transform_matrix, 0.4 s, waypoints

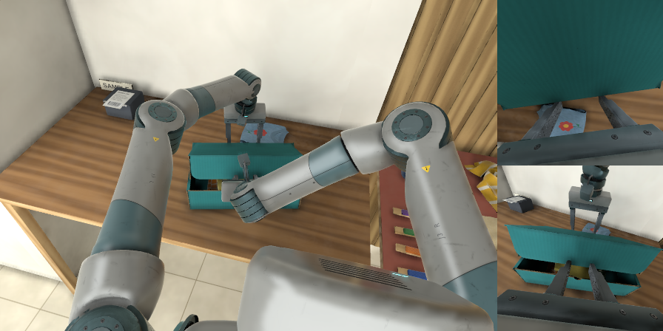R 624 195 136, 77 22 -59, 27 -96 0, 44. L 845 255 85, 17 4 -98, -27 96 0, 89. Base. Camera -14 57 840, 70 14 -70, 23 -97 3
right matrix: 0.571 0.274 0.774 0.624 0.165 -0.962 0.218 0.195 0.804 0.003 -0.594 0.136; gripper: 0.044
left matrix: -0.948 -0.268 0.171 0.845 -0.264 0.963 0.044 0.255 -0.177 -0.003 -0.984 0.085; gripper: 0.089
base: 0.000 0.000 0.000

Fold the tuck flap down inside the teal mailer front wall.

right matrix: 0.565 0.274 0.779 0.637 0.159 -0.962 0.223 0.198 0.810 -0.002 -0.587 0.132
left matrix: -0.950 -0.265 0.164 0.843 -0.262 0.964 0.043 0.254 -0.170 -0.002 -0.985 0.082; gripper: 0.090
